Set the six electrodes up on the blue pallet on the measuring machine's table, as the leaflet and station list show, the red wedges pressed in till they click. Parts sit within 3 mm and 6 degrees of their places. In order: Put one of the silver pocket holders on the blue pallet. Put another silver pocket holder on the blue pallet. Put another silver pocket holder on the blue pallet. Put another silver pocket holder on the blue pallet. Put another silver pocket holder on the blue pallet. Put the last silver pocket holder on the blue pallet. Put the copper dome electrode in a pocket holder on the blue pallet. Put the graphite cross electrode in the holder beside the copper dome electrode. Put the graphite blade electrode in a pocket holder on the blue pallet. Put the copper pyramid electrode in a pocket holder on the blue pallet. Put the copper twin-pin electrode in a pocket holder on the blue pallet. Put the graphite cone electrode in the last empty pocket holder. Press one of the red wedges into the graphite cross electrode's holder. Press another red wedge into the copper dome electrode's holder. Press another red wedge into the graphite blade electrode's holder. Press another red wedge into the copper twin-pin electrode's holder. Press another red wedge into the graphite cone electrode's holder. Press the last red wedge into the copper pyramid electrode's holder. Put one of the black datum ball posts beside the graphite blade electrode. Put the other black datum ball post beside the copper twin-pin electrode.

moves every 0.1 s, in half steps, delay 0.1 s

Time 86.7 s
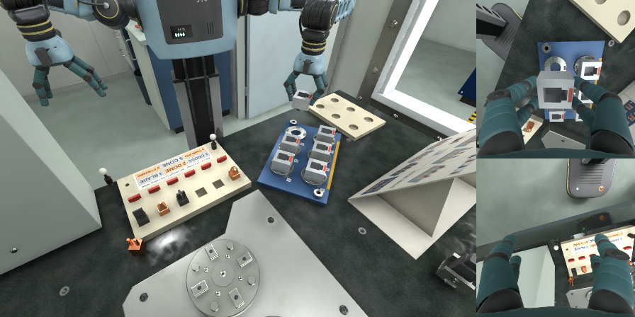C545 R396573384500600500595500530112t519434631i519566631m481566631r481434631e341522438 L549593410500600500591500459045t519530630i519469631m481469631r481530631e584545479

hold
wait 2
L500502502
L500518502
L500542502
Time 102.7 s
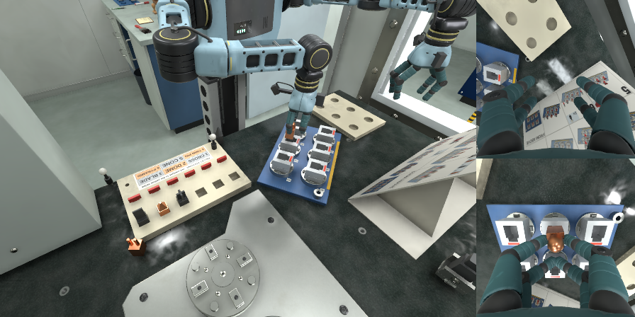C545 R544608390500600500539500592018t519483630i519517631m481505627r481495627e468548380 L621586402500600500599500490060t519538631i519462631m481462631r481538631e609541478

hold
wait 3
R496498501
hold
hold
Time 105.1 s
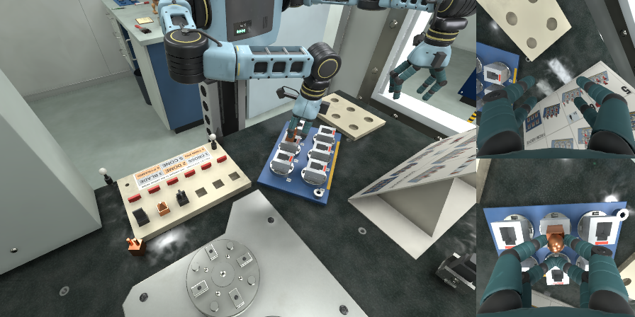C545 R545612389494600503543499590018t519483630i519517631m481505627r481495627e472549381 L621586402500600500599500490060t519538631i519462631m481462631r481538631e609541477

hold
hold
hold
R498506502
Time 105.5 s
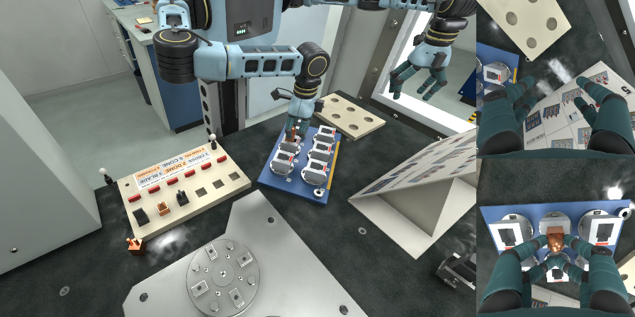C545 R544612389501600500543499590018t519483630i519517631m481505627r481495627e468549380 L621586402500600500599500490060t519538631i519462631m481462631r481538631e609541477

R498512502
R498518502
R498518500t500515494i500474487m500486492r500514492
Rt500505499i500491497m500495498r500505498
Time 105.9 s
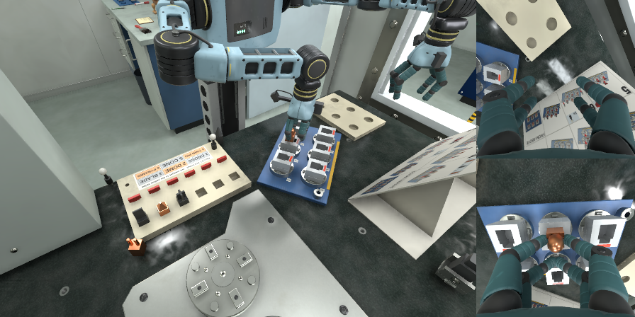C545 R544614389501600501543499590018t519483630i519517631m481505627r481495627e468550380 L621586402500600500599500490060t519538631i519462631m481462631r481538631e609541477

Rt500499500i500501500m500501500r500499500
Rt500497500i500503500m500503500r500497500
R498500502t500495500i500505500m500505500r500495500
Rt500492500i500507499m500513502r500487502
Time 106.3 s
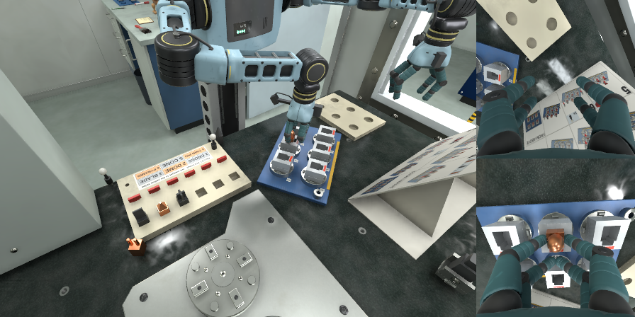C545 R544616389501600501543499590023t519480631i519520631m481507627r481492627e468550380 L621586402500600500599500490060t519538631i519462631m481462631r481538631e609541477

Rt500494500m500515503r500486503
Rt500498500i500503500m500513503r500487503
Rm500509502r500492502
hold
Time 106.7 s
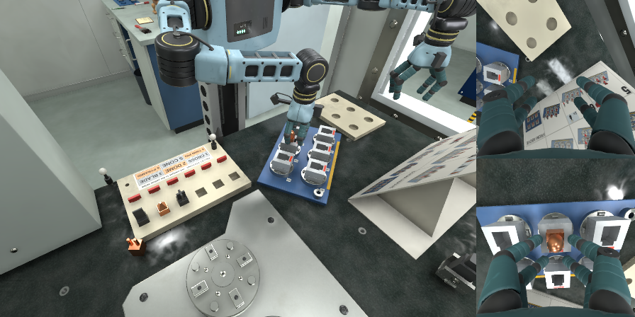C545 R544616389501600501543499590036t519474631i519526631m481520630r481480630e468550380 L621586402500600500599500490060t519538631i519462631m481462631r481538631e609541477

Rm500503501r500497501
hold
hold
R498462502
R496428501500498500500
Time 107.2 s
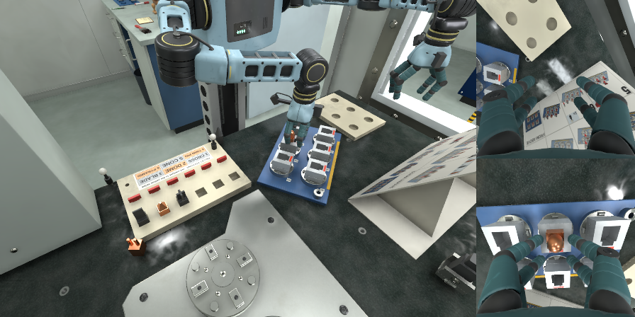C545 R544616389501600501543499590035t519475631i519526631m481525631r481475631e468550380 L621586402500600500599500490060t519538631i519462631m481462631r481538631e609541477

R484418493500494500500
R464436482500488500500
R426466458500474500500
R387492436500458502500
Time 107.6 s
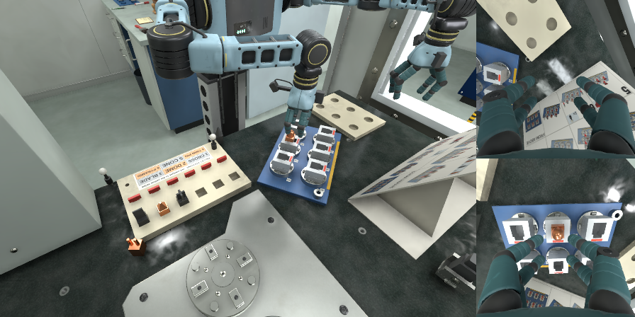C545 R540603387501600500539499592035t519475631i519526631m481525631r481475631e461545379 L621586402500600500599500490060t519538631i519462631m481462631r481538631e609541477

R358512417500448502500
R344522411500442502500
R340530408498442502500
R340536410498440502500e371502541
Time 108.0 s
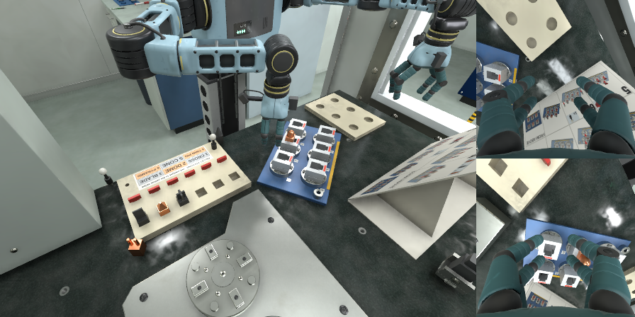C545 R520604375501600501513499599035t519475631i519526631m481525631r481475631e443546380 L621586402500600500599500490060t519538631i519462631m481462631r481538631e609541477

R340540410498440502500e388498546
R340538410498440502500
R340532410498442502500
R347526413496444503500
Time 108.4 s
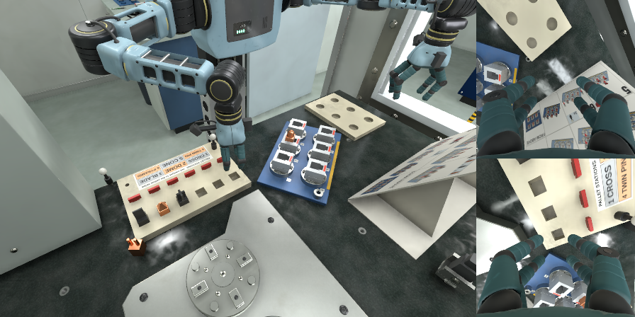C545 R492611359501600501477499597035t519475631i519526631m481525631r481475631e421546388 L621586402500600500599500490060t519538631i519462631m481462631r481538631e609541477

R374518429496454501500
R408512449496466501500
R448506472498482502500
R478502490498492502500
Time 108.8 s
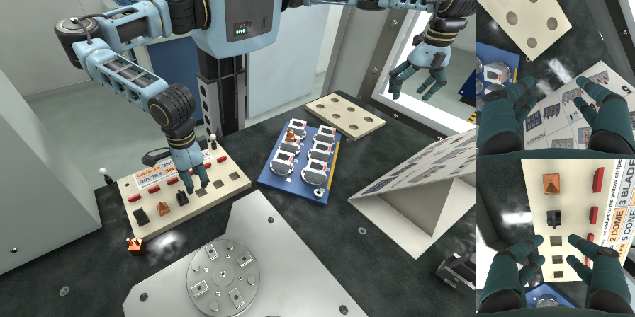C545 R469615345501600500449500586035t519475631i519526631m481525631r481475631e411546395 L621586402500600500599500490060t519538631i519462631m481462631r481538631e609541477

R494498499
hold
hold
hold
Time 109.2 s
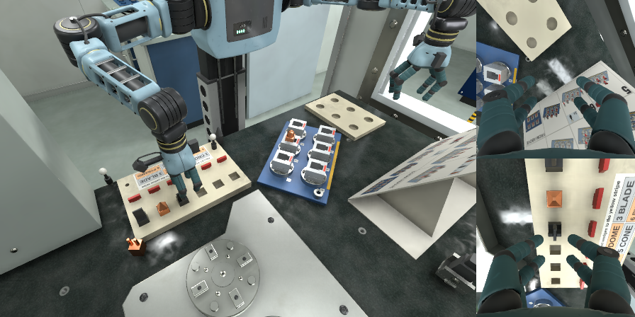C545 R466615344500600500446500584035t519475631i519526631m481525631r481475631e410546395 L621586402500600500599500490060t519538631i519462631m481462631r481538631e609541477

hold
R502498502
R503498504
R503498504
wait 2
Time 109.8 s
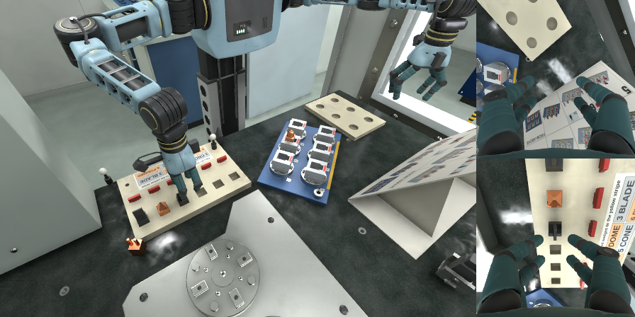C545 R466615344500600500446500584035t519475631i519526631m481525631r481475631e410546395 L621586402500600500599500490060t519538631i519462631m481462631r481538631e609541477

R500510502
R500524500
R498538500
R498544502
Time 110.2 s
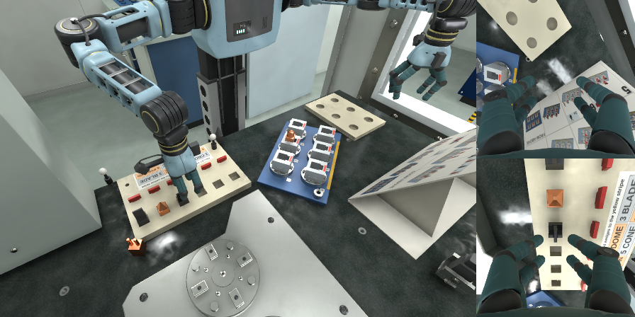C545 R466619343500600500446500584035t519475631i519526631m481525631r481475631e411547395 L621586402500600500599500490060t519538631i519462631m481462631r481538631e609541477

R500542502
R501534504
R501520504
hold
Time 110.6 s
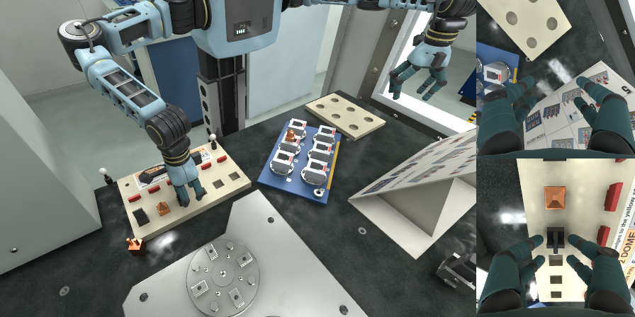C545 R466625343500600500446500584035t519475631i519526631m481525631r481475631e412548394 L621586402500600500599500490060t519538631i519462631m481462631r481538631e609541477

hold
Rt500505500i500494500m500494500r500506500
Rt500511500i500488500m500488500r500512500
Rt500511500i500488500m500488500r500512500
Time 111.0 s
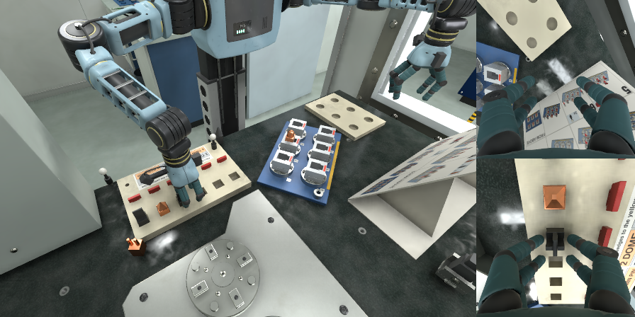C545 R466626343500600500446500584030t519477631i519523631m481523631r481477631e412548394 L621586402500600500599500490060t519538631i519462631m481462631r481538631e609541477

Rt500501500i500496499m500496499r500504499
Rt500507497i500486494m500489495r500511495
Rt500515493i500474487m500479489r500521489
Rt500520491i500470484m500475486r500525486
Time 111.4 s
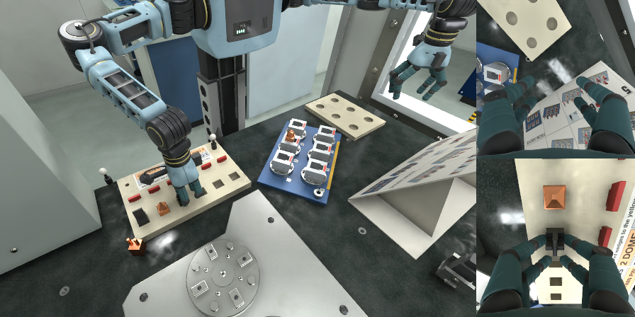C545 R466626343500600500446500584020t519481631i519518631m481511629r481489629e412548394 L621586402500600500599500490060t519538631i519462631m481462631r481538631e609541477

Rt500519491i500472485m500483490r500517490
Rt500521491i500469484m500482490r500518490
hold
hold
R500478502
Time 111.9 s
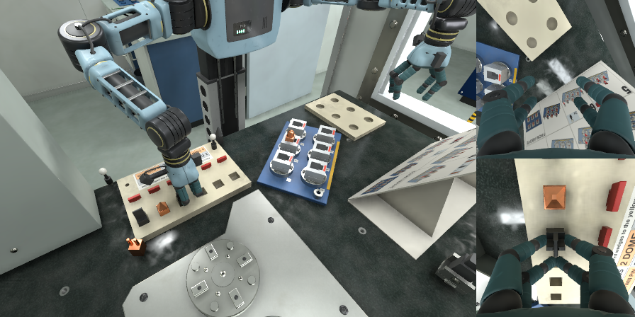C545 R466626343500600500446500584018t519483630i519517631m481505627r481495627e412548394 L621586402500600500599500490060t519538631i519462631m481462631r481538631e609541477

R500456502
R501424504500498500500
R507402507
R531392517500492500500
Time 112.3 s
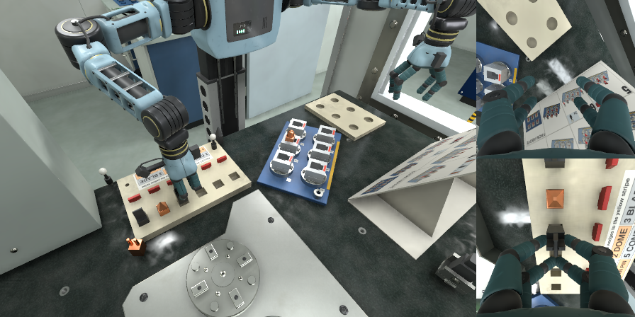C545 R466617343500600500446500584018t519483630i519517631m481505627r481495627e411547395 L621586402500600500599500490060t519538631i519462631m481462631r481538631e609541477

R562398532500484500500
R600428552500474502500e543486466 Le495500497
R629460565500468502500
R647482572500464502500
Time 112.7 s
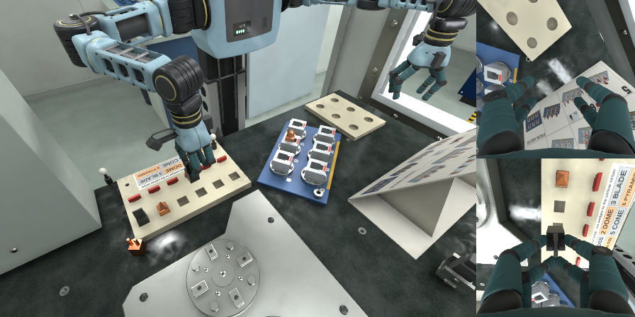C545 R478602349500600499437501578018t519483630i519517631m481505627r481495627e413545393 L621586402500600500599500490060t519538631i519462631m481462631r481538631e609541477

R651494575502462500500
R652498577502460498500
R652500577502462498500
R650506577502462498500
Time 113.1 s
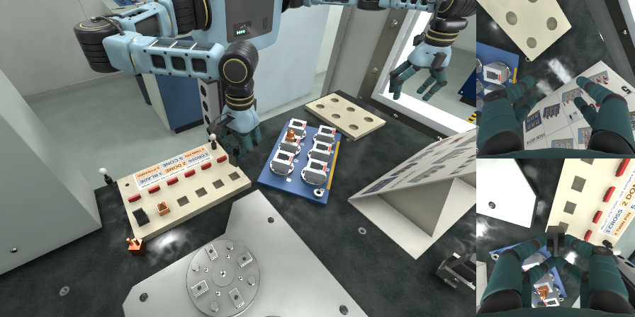C545 R504601362499600500421500561018t519483630i519517631m481505627r481495627e428544384 L621586402500600500599500490060t519538631i519462631m481462631r481538631e609541477

R645518574502464498500e631504473
R618536561500470498500
R585548546500478498500
R545540527
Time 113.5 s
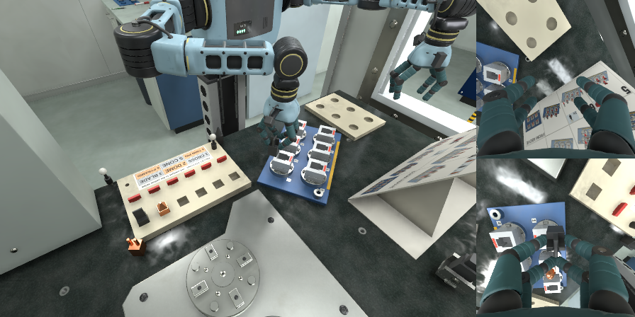C545 R528605373499600500410499544018t519483630i519517631m481505627r481495627e450545379 L621586402500600500599500490060t519538631i519462631m481462631r481538631e609540477

R519522513
R505506505
R500500502
R500498502500500498500
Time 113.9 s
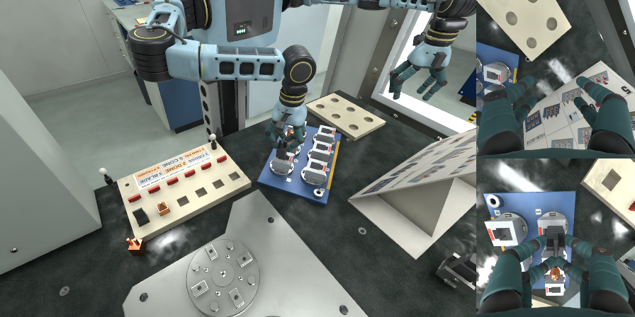C545 R532609375500600500409500541018t519483630i519517631m481505627r481495627e456547378 L621586402500600500599500490060t519538631i519462631m481462631r481538631e609540478

hold
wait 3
R496500501
hold
hold
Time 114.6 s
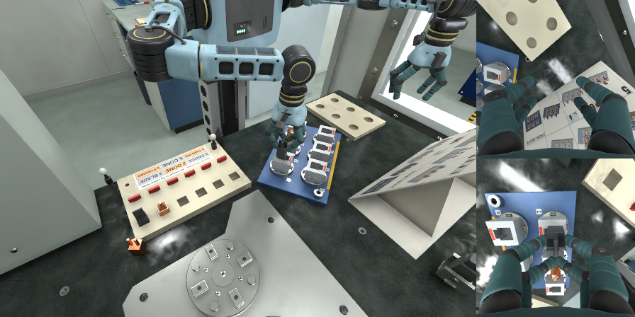C545 R532609375500600500409500541018t519483630i519517631m481505627r481495627e456547378 L621586402500600500599500490060t519538631i519462631m481462631r481538631e609540477

hold
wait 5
R503504508487498506500
R508510513474498513500
R509514515470498515500
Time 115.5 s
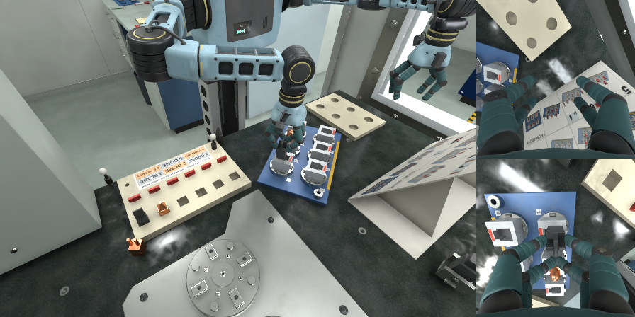C545 R532609375500600499409500541018t519483630i519517631m481505627r481495627e456547379 L621586402500600500599500490060t519538631i519462631m481462631r481538631e609540477

R509514515476498512500
R504508513
R502502512500500500500
R498500502511500494500
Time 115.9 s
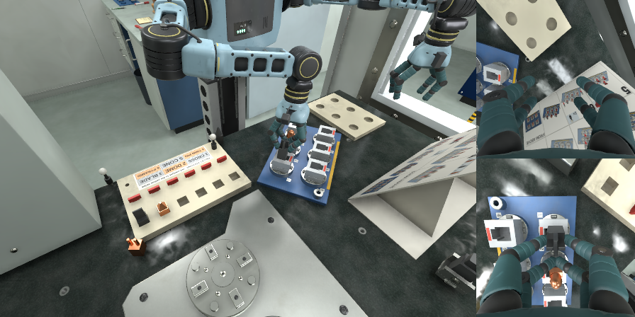C545 R534612377492598484408499540018t519483630i519517631m481505627r481495627e463546379 L621586402500600500599500490060t519538631i519462631m481462631r481538631e609540477

R495500495521500490500
R494502491523500490500
R494502491523500490500
R495502495
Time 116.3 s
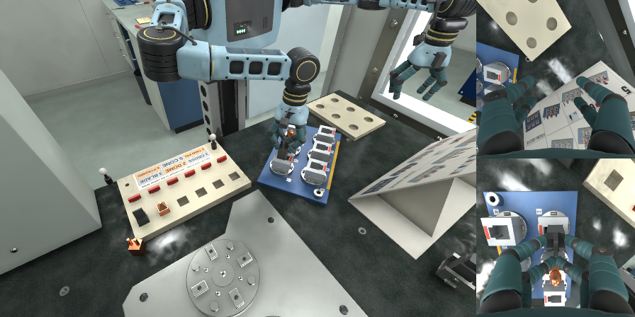C545 R534612377496600493408499540018t519483630i519517631m481505627r481495627e460548379 L621586402500600500599500490060t519538631i519462631m481462631r481538631e609540477

hold
R498498500
hold
hold
R498506500t500520492i500468483
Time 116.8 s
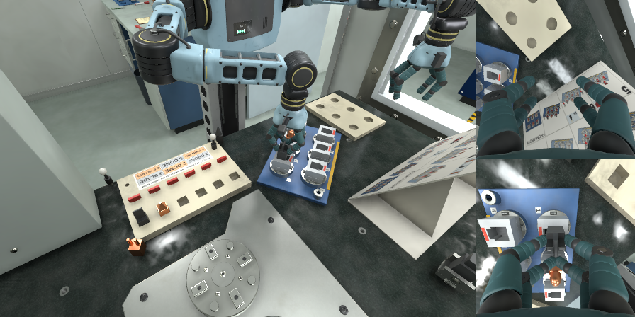C545 R533612376499600499408499540018t519483630i519517631m481505627r481495627e458548379 L621586402500600500599500490060t519538631i519462631m481462631r481538631e609540477

R498514502
R498518502
R498518502t500515494i500475488m500486492r500514492
Rt500505498i500491497m500495498r500505498
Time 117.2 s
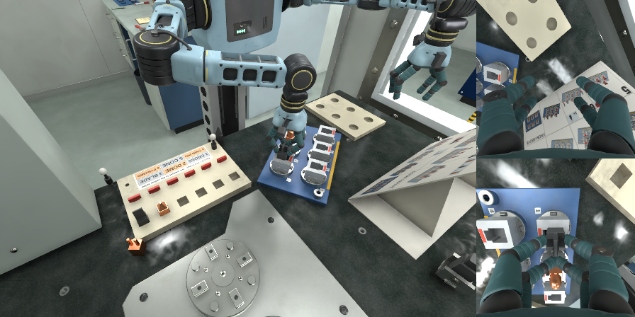C545 R533614376499600499408499540018t519483630i519517631m481505627r481495627e458549379 L621586402500600500599500490060t519538631i519462631m481462631r481538631e609540477

Rt500499500i500501500m500501500r500499500
Rt500497500i500503500m500503500r500497500
Rt500495500i500505500m500505500r500495500
Rt500492500i500507499m500513502r500487502
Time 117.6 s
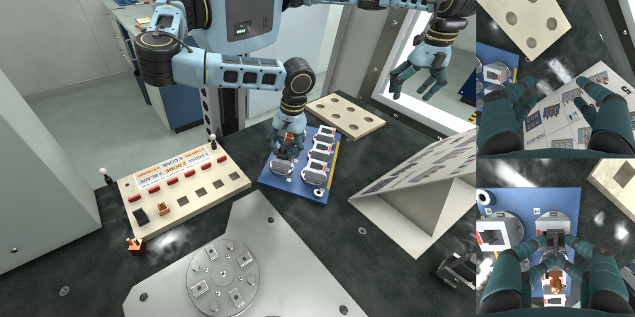C545 R533616376499600499408499540023t519481630i519520631m481507627r481493627e458550379 L621586402500600500599500490060t519538631i519462631m481462631r481538631e609540477

Ri500505500m500514503r500485503
Rt500498501m500513503r500487503
Rr500492502
Rm500505501r500495501
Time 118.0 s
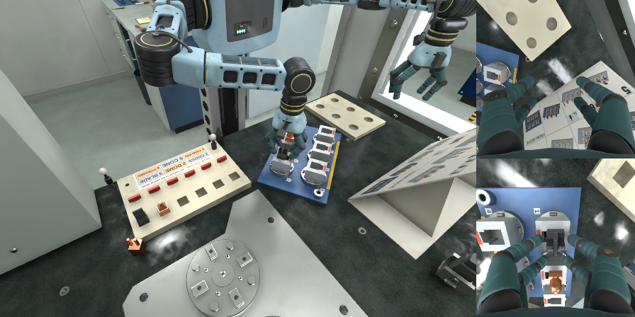C545 R533616376499600499408499540036t519473630i519525631m481520630r481480630e458550379 L621586402500600500599500490060t519538631i519462631m481462631r481538631e609540477

Rm500503501
hold
hold
R498462500
R494424499
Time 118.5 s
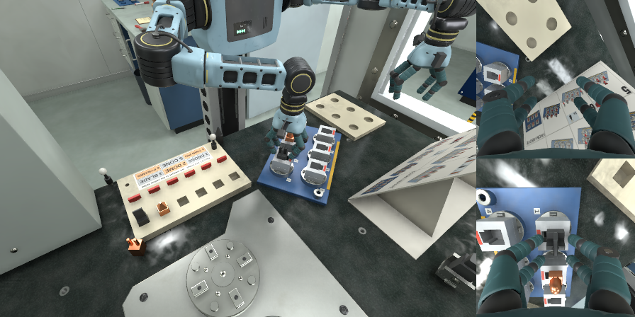C545 R533616376499600499408499540035t519475631i519526631m481525631r481475631e458550379 L621586402500600500599500490060t519538631i519462631m481462631r481538631e609540477

R472388489500492500500
R443380475500484500500
R401408454502472500500
R368448440502462500500
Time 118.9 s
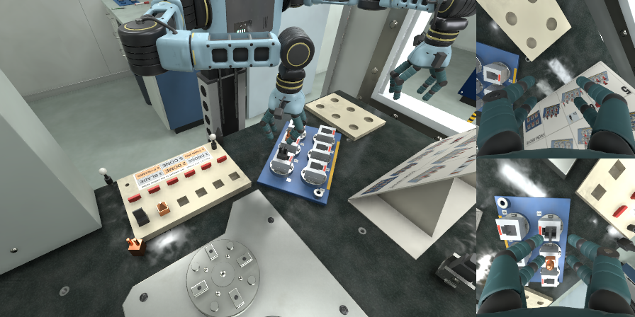C545 R527597373500600499406500534035t519475631i519526631m481525631r481475631e453544378 L621586402500600500599500490060t519538631i519462631m481462631r481538631e609540477

R346482430502456502500
R339496427500454502500
R339500425500454502500
R339500427500454502500
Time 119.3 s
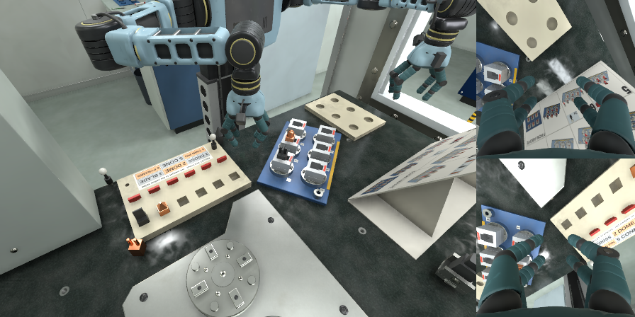C545 R501593361501600500400501509035t519475631i519526631m481525631r481475631e431543383 L621586402500600500599500490060t519538631i519462631m481462631r481538631e609540477

R337504427500452502500
R337512427498452502500
R337532425498454502500
R337554425498454502500
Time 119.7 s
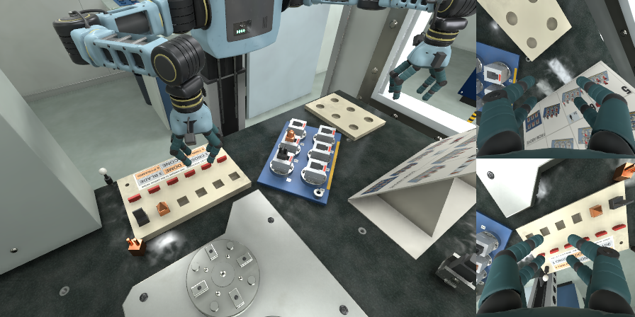C545 R473595347501600500402501480035t519475631i519526631m481525631r481475631e413544393 L621586402500600500599500490060t519538631i519462631m481462631r481538631e609540477

R339576427500454502500
R346582430498456502500
R372570443498464502500
R406550462496472503500
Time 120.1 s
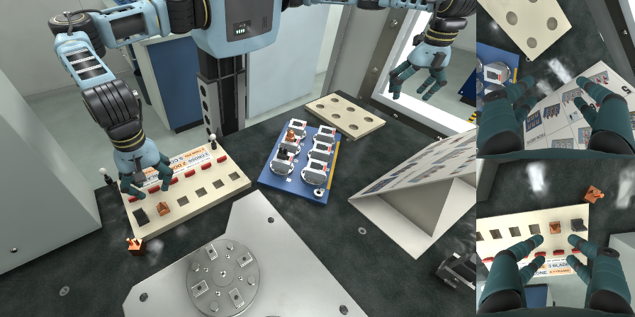C545 R446607334501600501411501455035t519475631i519526631m481525631r481475631e406545399 L621586402500600500599500490060t519538631i519462631m481462631r481538631e609540477

R446526481
R474510492
R492502499498498500500
hold
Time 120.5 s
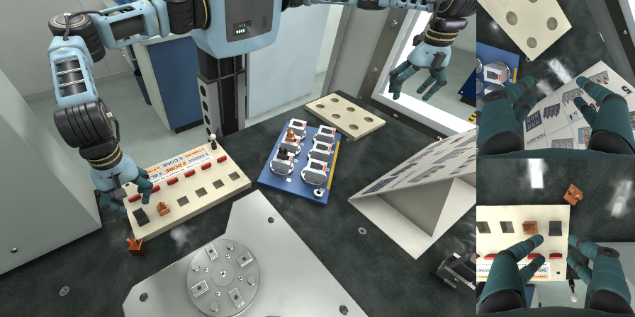C545 R437612330500600500416500446035t519475631i519526631m481525631r481475631e406545400 L621586402500600500599500490060t519538631i519462631m481462631r481538631e609540477

hold
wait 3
R503498504
hold
hold
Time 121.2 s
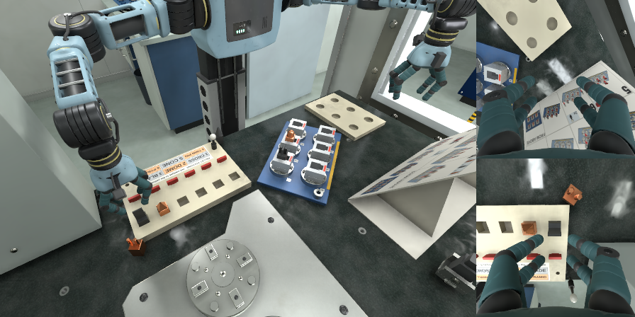C545 R437613330500600500416500446035t519475631i519526631m481525631r481475631e406545400 L621586402500600500599500490060t519538631i519462631m481462631r481538631e609540477

R501496504
hold
hold
R500508502
R500518502
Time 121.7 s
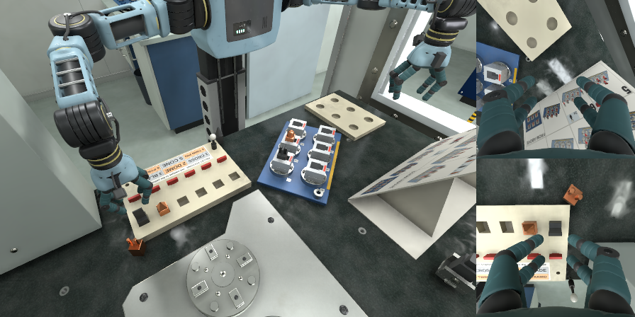C545 R437612330500600500416500446035t519475631i519526631m481525631r481475631e406545400 L621586402500600500599500490060t519538631i519462631m481462631r481538631e609540477

R500526502498498498500
R502528502
R500528502
R501528504
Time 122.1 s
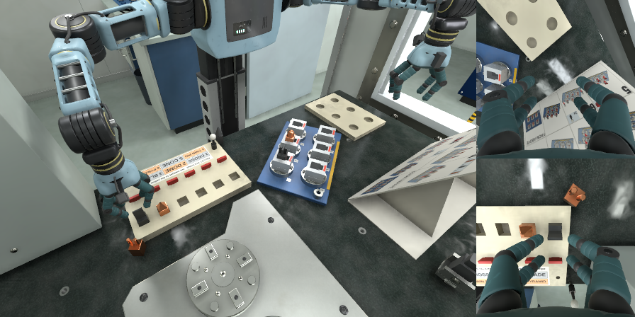C545 R437617330501600499416500446035t519475631i519526631m481525631r481475631e406546400 L621586402500600500599500490060t519538631i519462631m481462631r481538631e609540477

R501528504
R501530504
R500528502
R500524502
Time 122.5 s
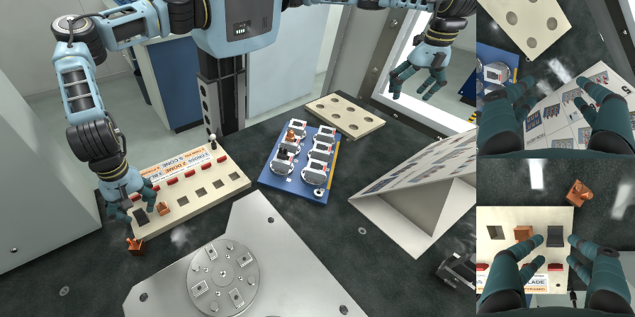C545 R437622330501600499416500445035t519475631i519526631m481525631r481475631e407547399 L621586402500600500599500490060t519538631i519462631m481462631r481538631e609540477

R500514502
R501506504
hold
hold
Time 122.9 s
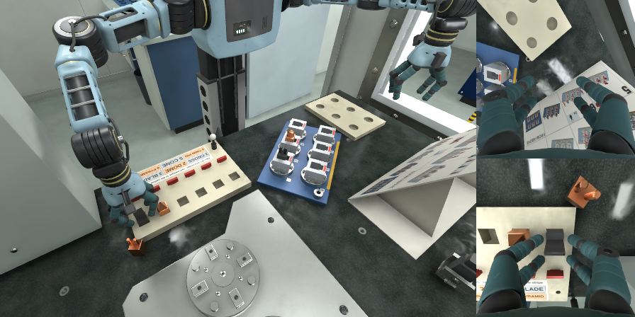C545 R437626330501600499416500445035t519475631i519526631m481525631r481475631e407548398 L621586402500600500599500490060t519538631i519462631m481462631r481538631e609540477

hold
Rt500506500i500494500m500494500r500505500
Rt500512500i500488500m500488500r500511500
Rt500512500i500488500m500488500r500511500
Rt500506500i500495500m500495500r500509500
